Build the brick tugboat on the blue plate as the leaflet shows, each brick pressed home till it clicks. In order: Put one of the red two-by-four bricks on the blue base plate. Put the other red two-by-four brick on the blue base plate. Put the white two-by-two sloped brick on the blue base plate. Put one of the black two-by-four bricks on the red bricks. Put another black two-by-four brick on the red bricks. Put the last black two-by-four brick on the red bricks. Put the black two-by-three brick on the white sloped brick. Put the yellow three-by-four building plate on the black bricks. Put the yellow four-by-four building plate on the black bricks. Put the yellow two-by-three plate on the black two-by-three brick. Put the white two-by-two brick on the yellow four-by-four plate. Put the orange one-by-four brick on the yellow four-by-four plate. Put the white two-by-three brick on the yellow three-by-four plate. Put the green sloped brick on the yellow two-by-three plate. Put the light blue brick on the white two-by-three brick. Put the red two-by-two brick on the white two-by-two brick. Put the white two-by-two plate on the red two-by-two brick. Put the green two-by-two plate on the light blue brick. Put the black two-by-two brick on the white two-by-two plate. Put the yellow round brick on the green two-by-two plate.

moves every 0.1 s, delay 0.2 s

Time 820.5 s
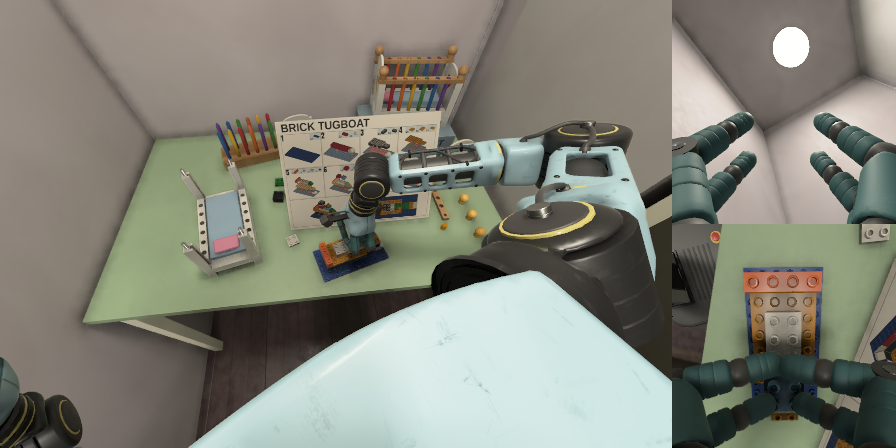C557 R515640329487599495463500593000t519491605i519505603m481514609r481486609e595564320 L427540252515405527581527552046t519531631i519468631m481469631r481531631e463610178 E466557

R500502497t500503497i500497497m500489492r500511492
R499502497t500510493i500487490m500483486r500517487e499497502
R498502498t500511491i500484487m500479482r500520482
R497502500t500507495i500489492
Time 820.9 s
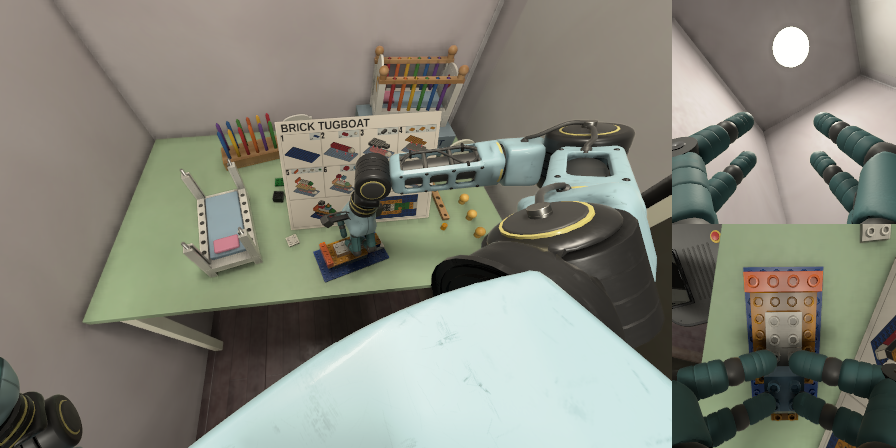C557 R515640328487599495463500593004t519489606i519509605m481514609r481486609e595564320 L427540252515405527581527552046t519531631i519469631m481469631r481531631e463610178 E466557

R498502501t500502498i500497499m500483486r500517486
Rt500499500i500501501m500487490r500513490
R501502500t500496502i500505503m500491494r500509494
R501504500500500501500t500494503i500509505m500496497r500504497
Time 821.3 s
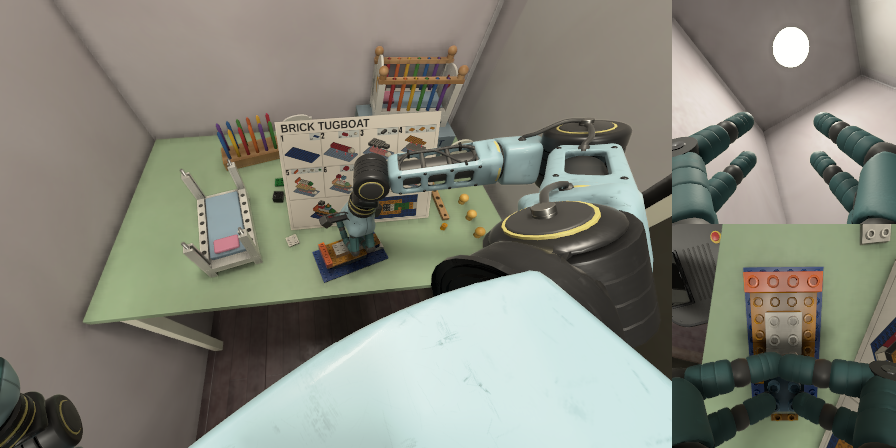C557 R515640328487599495463500593000t519493604i519504602m481514609r481486609e594564320 L427540252515405527581527552046t519531631i519469631m481469631r481531631e463610178 E466557

R501507500t500494503i500509505m500498498r500502498
R501510499t500501500i500501501m500492495r500508495
R501511499t500507495i500491493m500486490r500515490
R501510499t500512490i500484486m500480483r500520483
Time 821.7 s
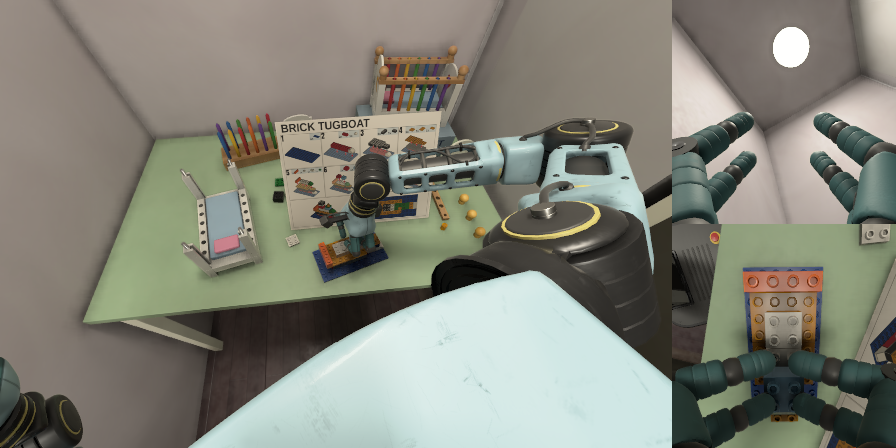C557 R515641328486599495463500593009t519487607i519512606m481514608r481486608e594564320 L427540252515405527581527552046t519531631i519468631m481469631r481531631e463610178 E466557

R501508500t500509493i500487489
R501506500t500504496i500494496m500481485r500519485
R501502500t500501498i500499500m500485489r500515489
R501500500t500498501i500503503m500489494r500511494
Rt500495503i500507505m500493497r500507497
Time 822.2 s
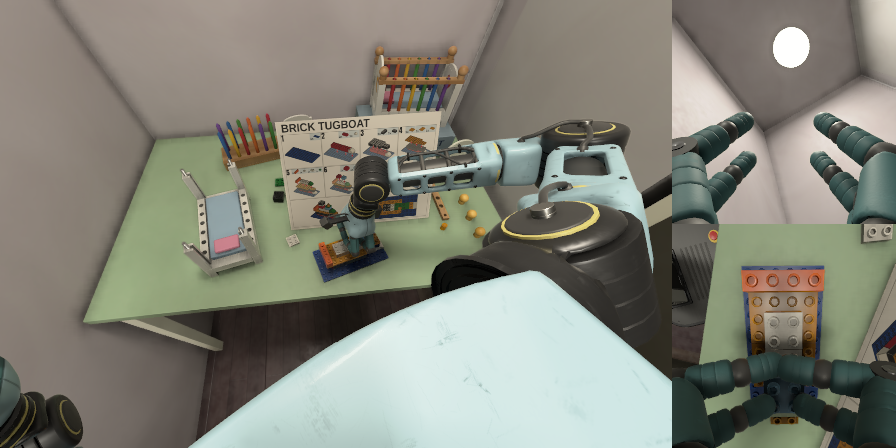C557 R515641329487599495463499593000t519493604i519503601m481514608r481486608e594564321 L427540252515405527581527552046t519531631i519468631m481469631r481531631e463610178 E466557

R501500499t500493504i500510506m500498500r500503500
R500500499t500497502i500505504m500495498r500505498
Rt500504497i500496497m500488492r500512492
Rt500510492i500486489m500482485r500518485
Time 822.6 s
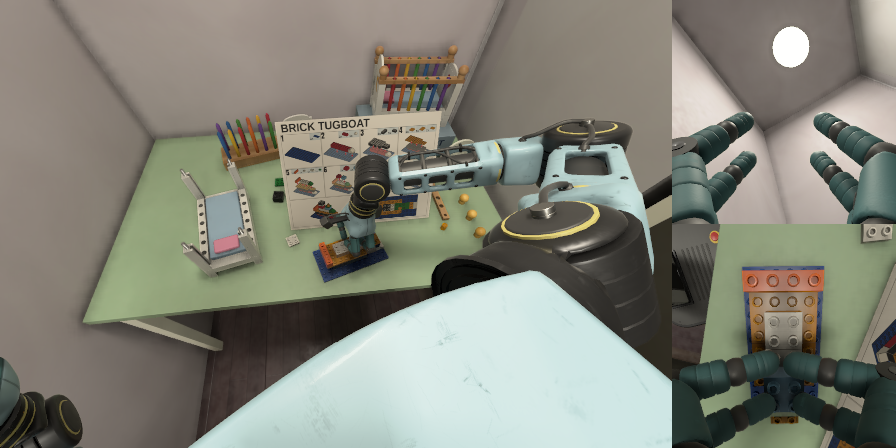C557 R515641328487599495463500593005t519488607i519509605m481514609r481486609e594564320 L427540252515405527581527552046t519531631i519468631m481469631r481531631e463610178 E466557

Rt500511491i500485486m500479481r500520481
Rt500506495i500490492m500480482r500520482
Rt500503497i500495497m500482484r500518484
Rt500499499i500501500m500486489r500514489
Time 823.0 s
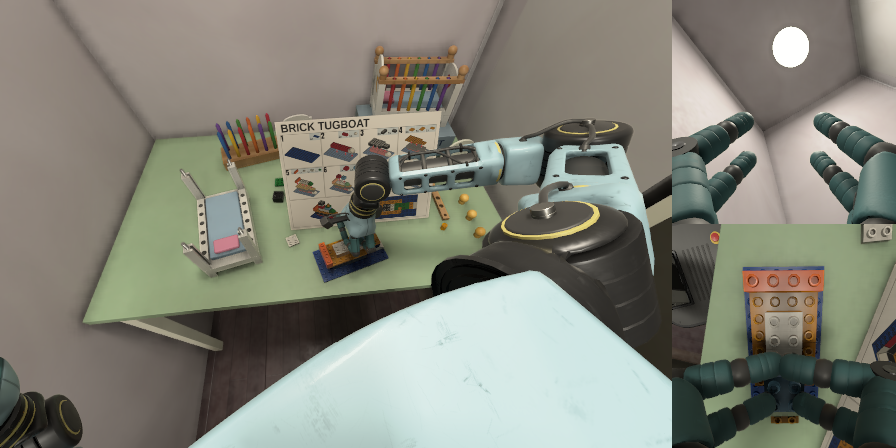C557 R515641328486599495463500593000t519493604i519503601m481514609r481486609e594564320 L427540252515405527581527552046t519531631i519468631m481469631r481531631e463610178 E466557

Rt500493503i500509505m500495496r500504496
R500500500t500488505i500516507m500503500r500497500
Rm500504500r500496500
Rt500494502m500505500r500495500
Rm500503500r500497500
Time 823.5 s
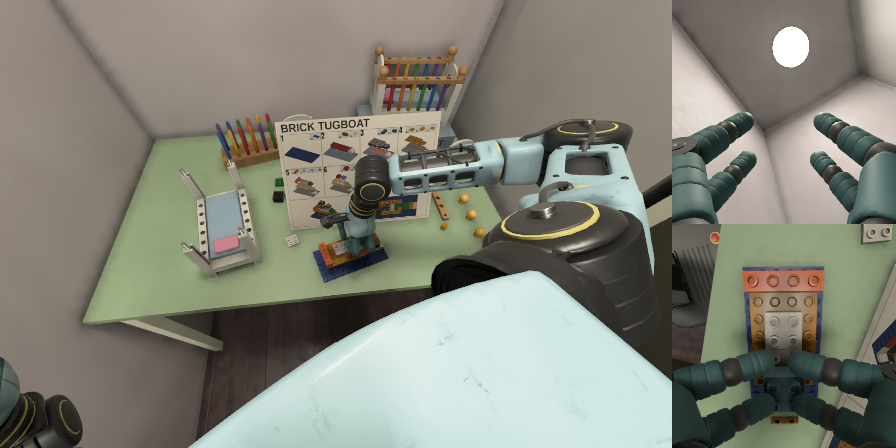C557 R515641328486599495463500593013t519484608i519513607m481515609r481485609e595564320 L427540252515405527581527552046t519531631i519469631m481469631r481531631e463610177 E466557

Ri500501501m500501500r500499500
Rt500501500
hold
Ri500499500
Rt500501500
hold
R500499499
R500495499
R500492499
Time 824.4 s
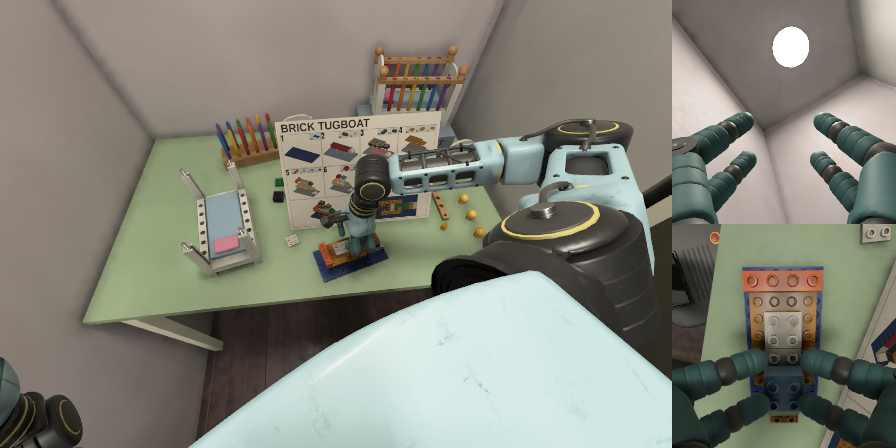C557 R515641328486599495463500593021t519482609i519518609m481518609r481482609e595564320 L427540252515405527581527552046t519531631i519468631m481469631r481531631e463610178 E466557

R500489499
R500491499500500499500
hold
hold
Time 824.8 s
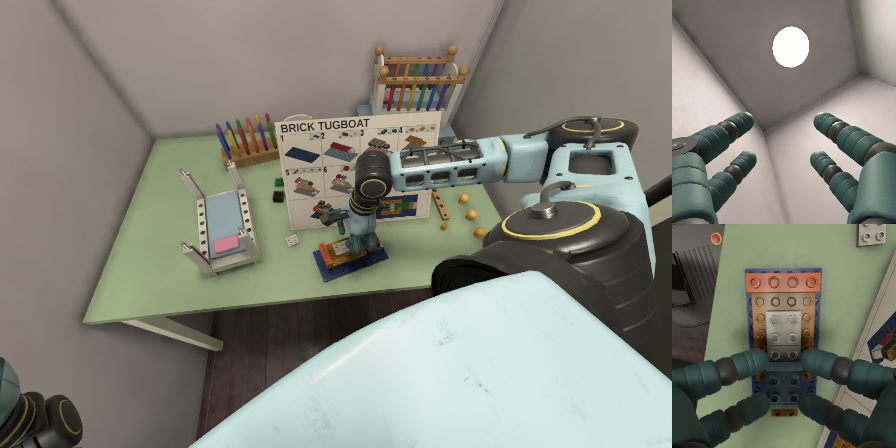C557 R515638328486599495463500593020t519482609i519518609m481518609r481482609e595563320 L427540252515405527581527552046t519531631i519468631m481469631r481531631e463610178 E466557

hold
hold
R500491500501500498500t500498500i500501500m500501500r500499500
R500481499502500495500
R499470499504500493500
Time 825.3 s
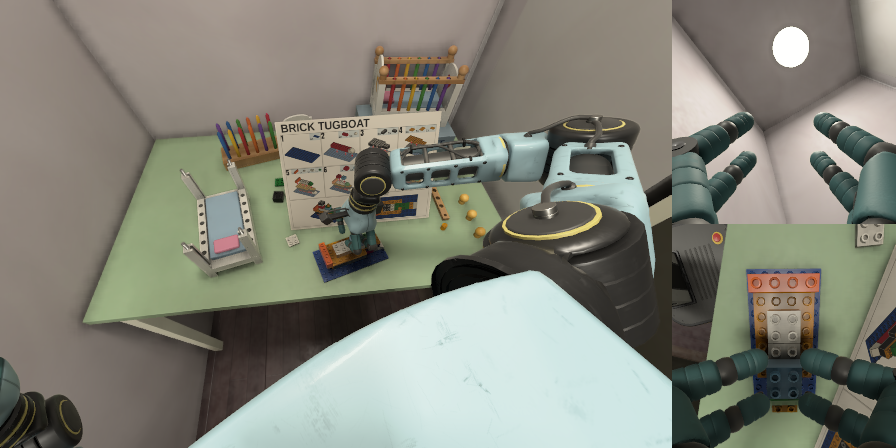C557 R515637328487599495463500593020t519482609i519518609m481518609r481482609e595562320 L427540252515405527581527552046t519531631i519468631m481469631r481531631e463610178 E466557

R499465499504500491500m500501500
R499468499504500492500
R500475499502500493500
R500485499
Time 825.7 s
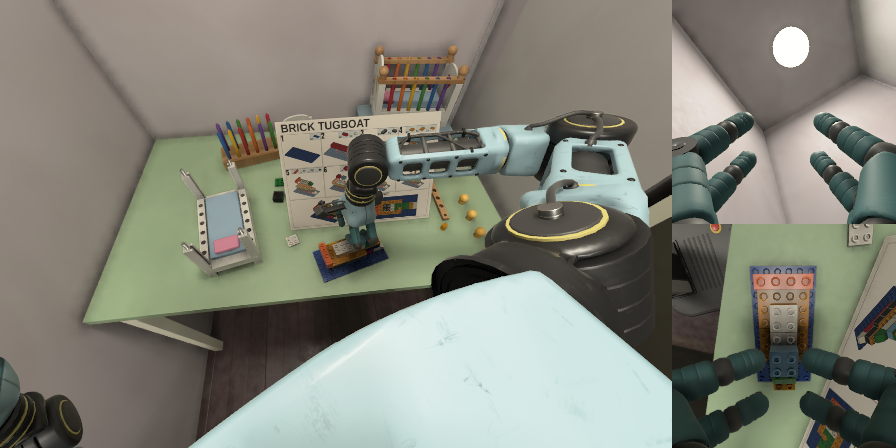C557 R515627328495600498463499593023t519480609i519519609m481519609r481481609e594562321 L427540252515405527581527552046t519531631i519468631m481469631r481531631e463610178 E466557

hold
R500498500500500499500
hold
hold
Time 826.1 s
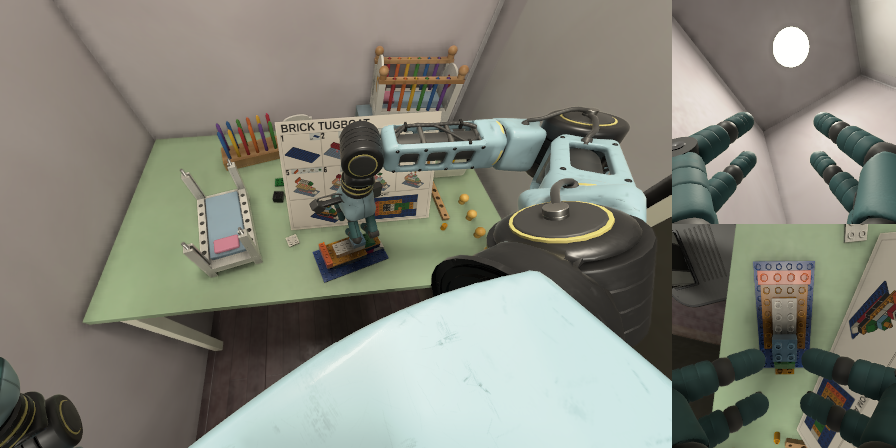C557 R515622328499600500463500593023t519480609i519519609m481520609r481481609e592562323 L427540252515405527581527552046t519531631i519469631m481469631r481531631e463610178 E466557

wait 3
B501502496
B503504489
B505507480
B507511471
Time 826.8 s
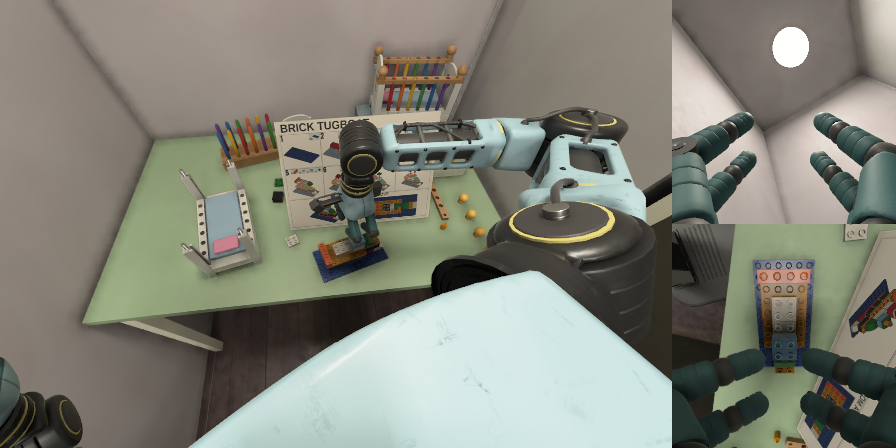C557 R515622328500600500463500593023t519480609i519519609m481520609r481481609e591562324 L427540252515405527581527552046t519531631i519468631m481469631r481531631e463610177 E466557

B508514463
B510517456
B512519449
B515521442
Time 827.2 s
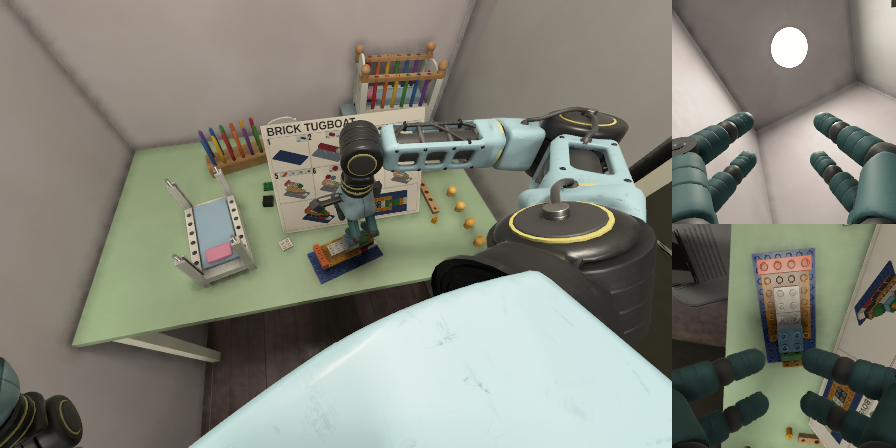C557 R515622328500600500463500593023t519480609i519519609m481520609r481481609e591562325 L427540252515405527581527552046t519531631i519468631m481469631r481531631e464610177 E466557

B516523436
B517525430
B518527425
B520528421
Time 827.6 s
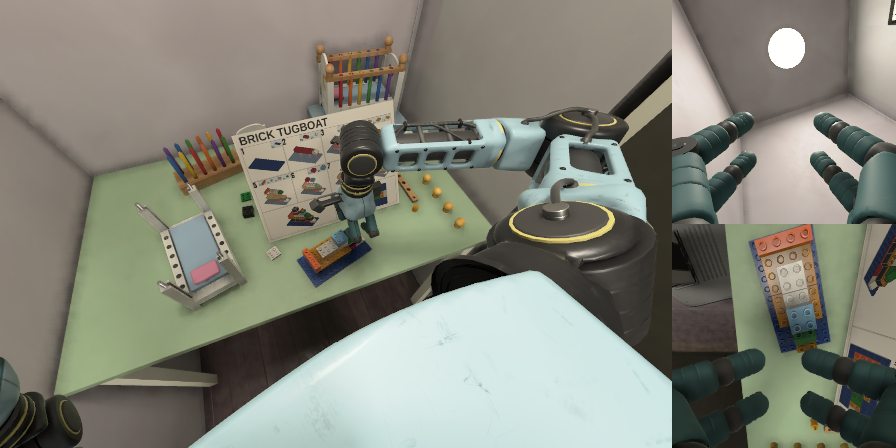C557 R515622328500600500463500593023t519480609i519519609m481520609r481481609e590562325 L427540252515405527581527552046t519531631i519468631m481469631r481531631e465610176 E466557

B521530419
B522531416
B522531414
B522531413
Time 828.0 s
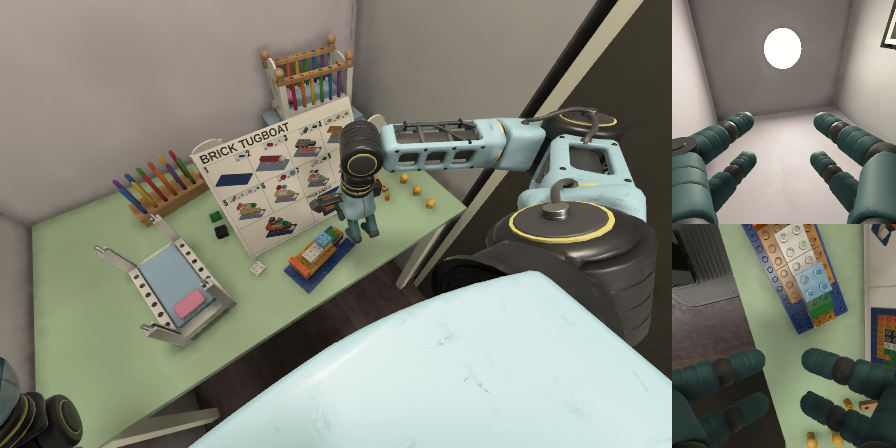C557 R515622328500600500463500593023t519480609i519519609m481520609r481481609e590562326 L427540252515405527581527552046t519531631i519468631m481469631r481531631e466610176 E466557

B522531414
B521530415
B521530417
B520529419
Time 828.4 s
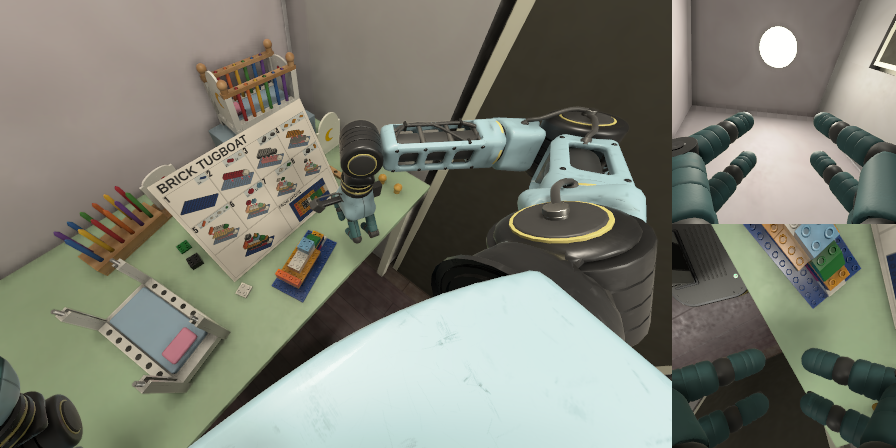C557 R515622328500600500463500593023t519480609i519519609m481520609r481481609e590562326 L427540252515405527581527552046t519531631i519469631m481469631r481531631e466610176 E466557

B520528422
B518526427
B517525432
B515523438
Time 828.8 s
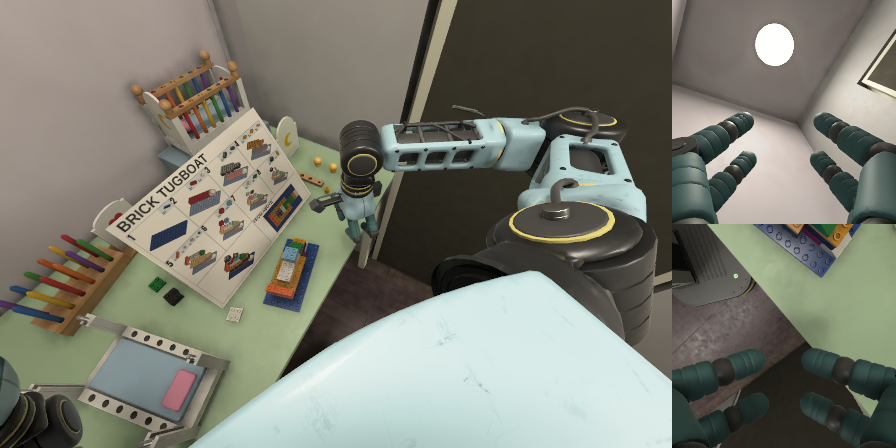C557 R515622328500600500463500593023t519480609i519519609m481520609r481481609e590562326 L427540252515405527581527552046t519531631i519468631m481469631r481531631e466610177 E466557

B514521444
B512518451
B510515458
B508513465
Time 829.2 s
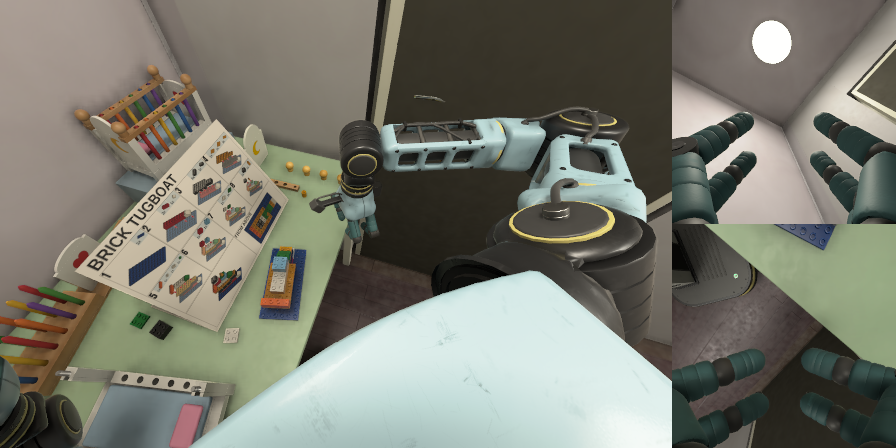C557 R515622328500600500463500593023t519480609i519519609m481520609r481481609e591562325 L427540252515405527581527552046t519531631i519469631m481469631r481531631e465610177 E466557

B506510474
B504507482
B502503491
hold
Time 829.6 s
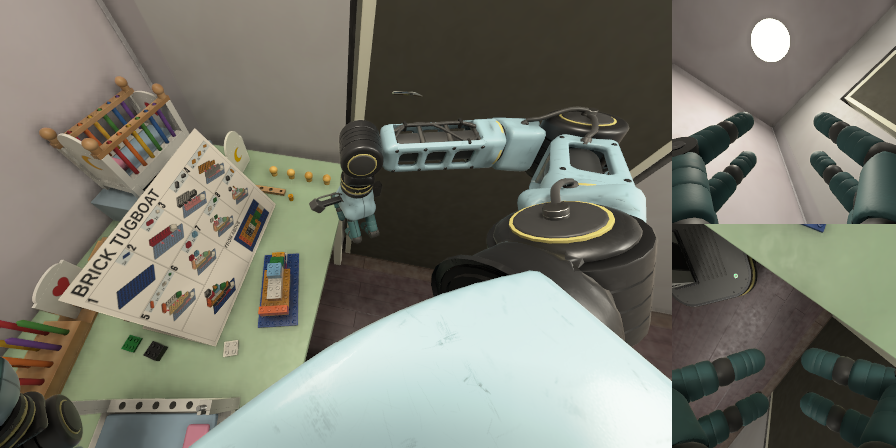C557 R515622328500600500463500593023t519480609i519519609m481520609r481481609e591562324 L427540252515405527581527552046t519531631i519468631m481469631r481531631e464610177 E466557

hold
hold
hold
hold
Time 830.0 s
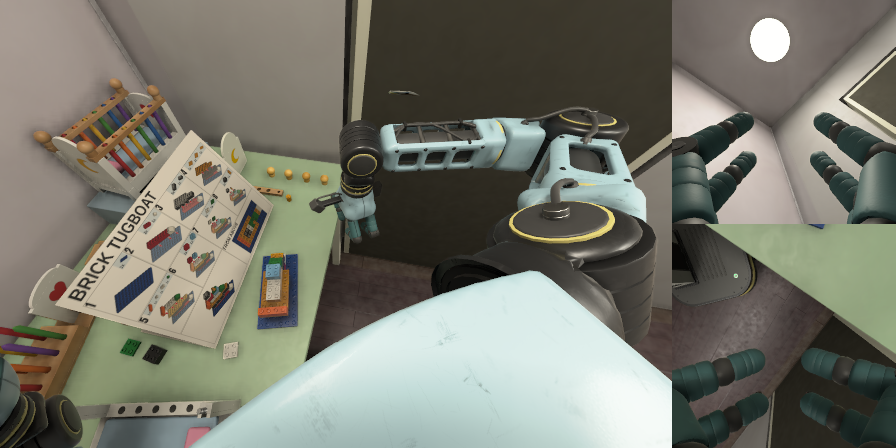C557 R515622328500600500463500593023t519480609i519519609m481520609r481481609e591562323 L427540252515405527581527552046t519531631i519468631m481469631r481531631e463610178 E466557

E509500
E532500
E564500
E598500
E626500
E643500
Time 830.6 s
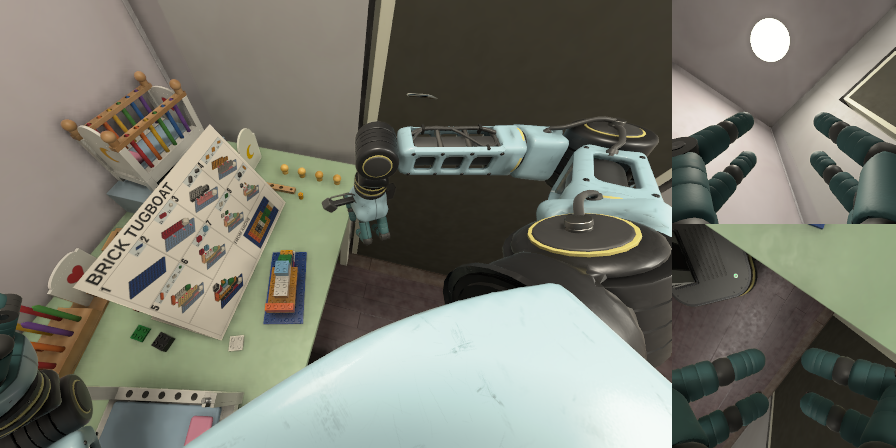C557 R525622327500600500473500596023t519480609i519519609m481520609r481481609e600562314 L429540260517405525586527543046t519531631i519468631m481469631r481531631e457610182 E471557

E648500
E639500
E617500
E584500
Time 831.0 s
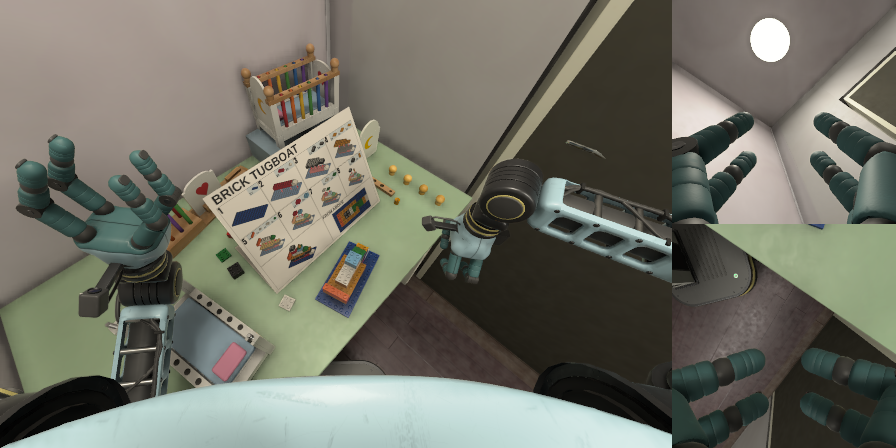C557 R572622302500600500528500596023t519480609i519519609m481520609r481481609e629562252 L455540296528405512596527491046t519531631i519468631m481469631r481531631e438610215 E503557

hold
hold
hold
hold
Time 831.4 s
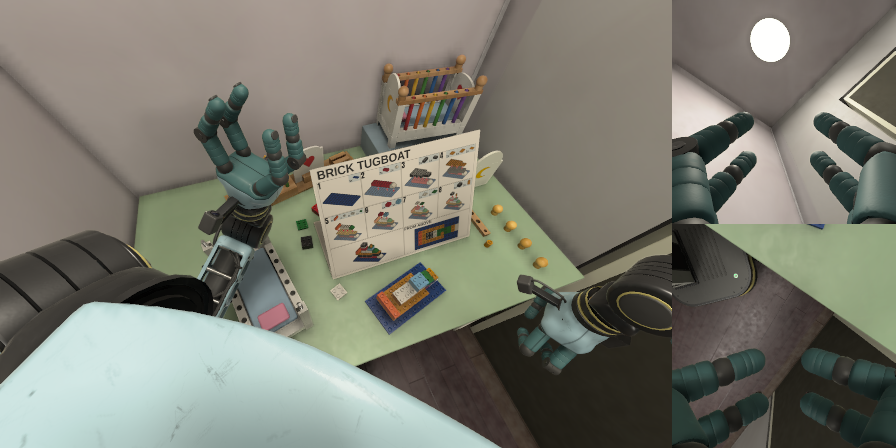C557 R595622269500600500564500577023t519480609i519519609m481520609r481481609e626562200 L486540311530405500584527453046t519531631i519468631m481469631r481531631e437610244 E527557

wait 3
Lt500501500i500499501m500499501r500501500
Lt500508502i500492503m500492503r500508502
Lt500521502i500480503m500480503r500521502
Lt500526501i500472500m500472500r500530500
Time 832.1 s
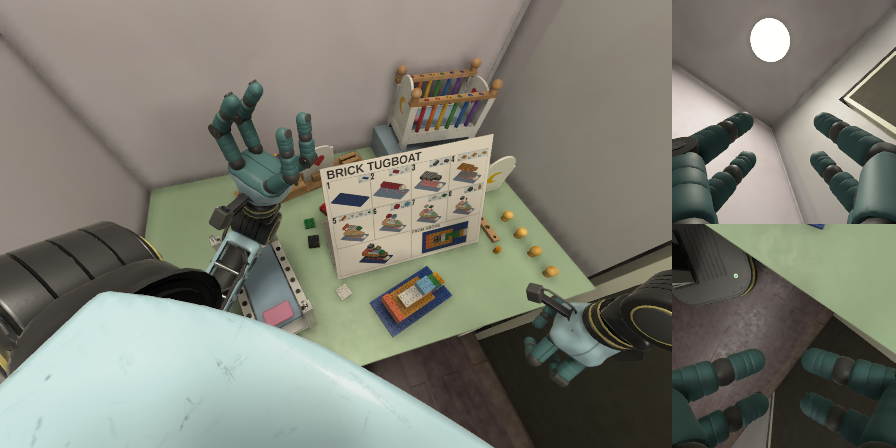C557 R596622267500600500566500575023t519480609i519519609m481520609r481481609e626562197 L488540311530405499583527451051t519533632i519466632m481466632r481533632e437610245 E529557

Lt500524499i500473498m500473498r500528498
Lt500516497
Lt500509498
hold
